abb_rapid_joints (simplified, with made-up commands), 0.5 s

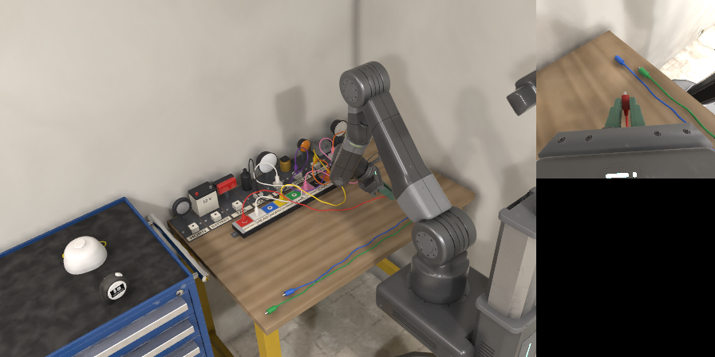R joints 3 52 103 -42 60 -24, 421 -200 58, -40 -56 -73, -81 59 0, 13. Torso joints 465. Base. Camera -547 873 1205, 68 -42 -59, -58 -81 -9
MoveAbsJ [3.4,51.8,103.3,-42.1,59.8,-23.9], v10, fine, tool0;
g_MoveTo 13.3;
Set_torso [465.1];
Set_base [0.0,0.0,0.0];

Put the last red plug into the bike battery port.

MoveAbsJ [0.6,36.9,96.9,-22.8,70.5,-32.6], v300, fine, tool0;
g_MoveTo 0.0;
Set_base [0.1,0.0,0.0];
